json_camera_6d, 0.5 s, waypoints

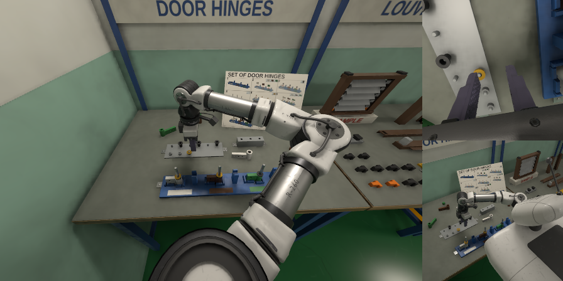R -72 17 584, 0 72 69, 4 69 -72, 35. Base. Camera 519, 0 -72 -69
{"arm": {"position": [-0.072, 0.017, 0.584], "rotation": [0.999, -0.028, 0.024, 0.037, 0.692, -0.721], "gripper": 0.035}, "base": [0.000, 0.000, 0.000]}

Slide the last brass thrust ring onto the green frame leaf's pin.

{"arm": {"position": [-0.100, 0.032, 0.640], "rotation": [0.999, -0.026, 0.025, 0.036, 0.698, -0.715], "gripper": 0.035}, "base": [0.000, 0.000, 0.000]}
